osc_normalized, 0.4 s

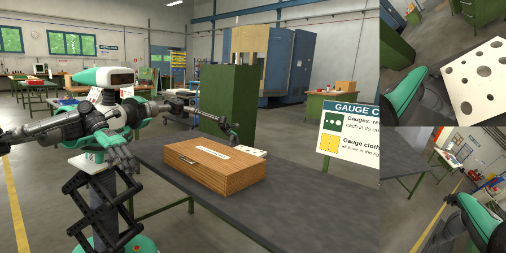R 441 -314 245, 17 -2 -98, 98 -9 17, 96, tips 15 -12 123, 21 106 124, 4 106 125, -13 107 121, -28 104 102. L 490 724 20, 14 -6 -99, -20 -98 3, 96, tips 16 12 123, 21 -106 124, 4 -106 125, -12 -107 122, -28 -104 102. Base. Camera 978 -843 573, -46 85 -25, 88 48 3

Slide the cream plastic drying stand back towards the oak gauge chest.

[0.000, 0.000, 0.000, 0.000, 0.000, 0.000, -1.00, 0.000, 0.000, 0.000, 0.000, 0.000, 0.000, 0.000, 0.000, 0.000, 0.000, 0.000, 0.000, 0.000, 0.000, 0.000, 0.136, -0.065, -0.002, -0.014, -0.021, 0.032, -0.99, -0.006, -0.002, -0.001, -0.004, 0.028, 0.011, 0.000, 0.000, 0.000, 0.000, 0.000, 0.000, 0.000, 0.000, 0.000, 0.000, 0.000, 0.000]
